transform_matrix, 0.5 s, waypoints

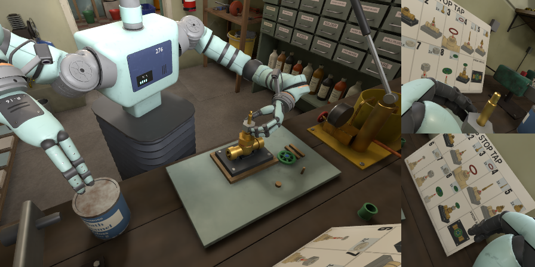R 393 -406 295, 0 0 -100, 100 0 0, 81, tips 13 -10 103, 18 89 104, 3 90 105. L 490 -2 161, -61 -73 -31, -77 64 0, 34, tips 13 -16 104, 20 -62 105, 5 -63 105. Base. Camera 679 -439 533, -49 58 -66, 77 63 -2
right matrix: 0.000 1.000 -0.002 0.393 1.000 0.000 0.002 -0.406 0.002 -0.002 -1.000 0.295; gripper: 0.081; thumb: 0.013 -0.010 0.103; index: 0.018 0.089 0.104; middle: 0.003 0.090 0.105
left matrix: -0.200 -0.768 -0.609 0.490 -0.239 0.641 -0.730 -0.002 0.950 0.000 -0.311 0.161; gripper: 0.034; thumb: 0.013 -0.016 0.104; index: 0.020 -0.062 0.105; middle: 0.005 -0.063 0.105
base: 0.000 0.000 0.000

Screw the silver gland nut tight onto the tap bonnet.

right matrix: 0.000 1.000 -0.002 0.393 1.000 0.000 0.001 -0.406 0.001 -0.002 -1.000 0.294
left matrix: -0.228 -0.676 -0.700 0.491 -0.211 0.737 -0.643 -0.003 0.950 0.002 -0.311 0.160; gripper: 0.014; thumb: 0.013 -0.017 0.104; index: 0.020 -0.060 0.105; middle: 0.005 -0.057 0.105
